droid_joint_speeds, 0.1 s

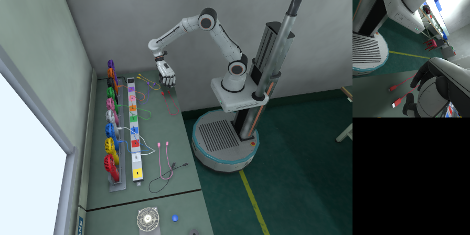R joints 30 34 96 -122 -98 35, 529 -143 72, 26 18 -95, -60 80 -1, 6, tips 25 47 154, 25 87 157, 9 61 105, -14 57 94, -31 55 85. Torso joints 479. Base. Camera 730 1027 1137, -15 -62 -77, -97 24 -1

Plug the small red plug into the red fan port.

[-0.23, 0.04, -0.12, -0.41, -0.11, -0.05, 0.96, 0.000, 0.000, 0.000, 0.000, 0.000, 0.000, 0.000, 0.000, 0.000, 0.000, 0.000, 0.000, 0.000, 0.000, 0.000, 0.000, 0.000, 0.000, 0.00]
